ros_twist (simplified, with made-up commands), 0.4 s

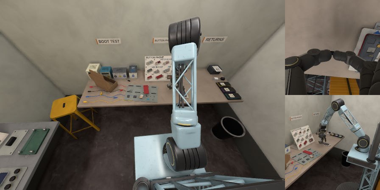R 677 -205 860, 0 0 -100, 3 -100 0, 2, tips 0 -14 158, 30 114 166, 0 11 160, -30 110 168. Camera 15 196 1639, 61 -6 -79, -9 -100 0

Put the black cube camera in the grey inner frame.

twist: {linear: {x: 0.041, y: -0.220, z: -0.030}, angular: {x: 0.01, y: 0.00, z: -0.11}}
gripper: {position: 0.000}
thumb: {thumb_x: 0.000, thumb_y: 0.000, thumb_z: 0.000}
index: {index_x: 0.000, index_y: 0.000, index_z: 0.000}
middle: {middle_x: 0.000, middle_y: 0.000, middle_z: 0.000}
ring: {ring_x: 0.000, ring_y: 0.000, ring_z: 0.000}
